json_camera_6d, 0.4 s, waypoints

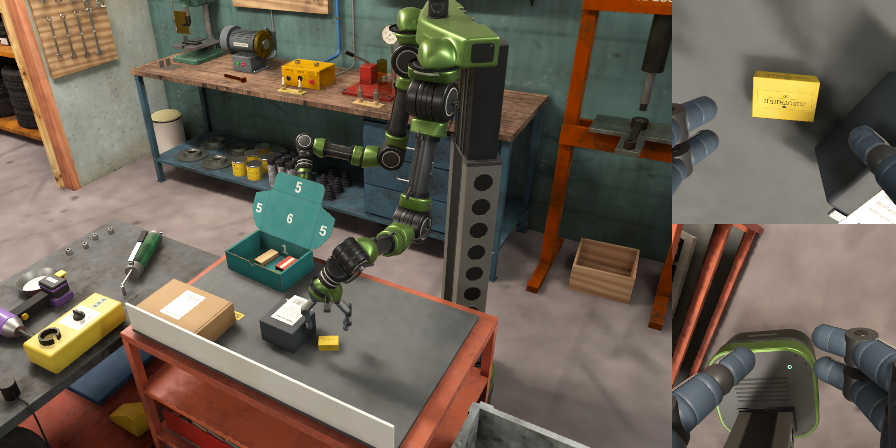R -126 -81 2293, -3 90 43, -1 -43 90, 36, tips 0 -27 146, 12 26 146, -12 26 147. L -23 275 1587, 4 86 52, -100 3 4, 83, tips 0 50 146, 12 -49 147, -12 -49 147. Base. Camera 1968, -4 -86 -52
{"right": {"position": [-0.126, -0.081, 2.293], "rotation": [-1.000, -0.018, -0.022, -0.012, -0.426, 0.905], "gripper": 0.036, "thumb": [0.000, -0.027, 0.146], "index": [0.012, 0.026, 0.146], "middle": [-0.012, 0.026, 0.147]}, "left": {"position": [-0.023, 0.275, 1.587], "rotation": [-0.018, 0.517, -0.856, -0.999, 0.027, 0.038], "gripper": 0.083, "thumb": [0.000, 0.050, 0.146], "index": [0.012, -0.049, 0.147], "middle": [-0.012, -0.049, 0.147]}, "base": [0.000, 0.000, 0.000]}

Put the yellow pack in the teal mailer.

{"right": {"position": [-0.126, -0.080, 2.293], "rotation": [-1.000, -0.018, -0.022, -0.012, -0.426, 0.905], "gripper": 0.036, "thumb": [0.000, -0.028, 0.146], "index": [0.012, 0.026, 0.146], "middle": [-0.012, 0.026, 0.147]}, "left": {"position": [-0.021, 0.315, 1.611], "rotation": [-0.018, 0.517, -0.856, -0.999, 0.027, 0.038], "gripper": 0.075, "thumb": [0.000, 0.046, 0.146], "index": [0.012, -0.047, 0.147], "middle": [-0.012, -0.046, 0.147]}, "base": [0.000, 0.000, 0.000]}
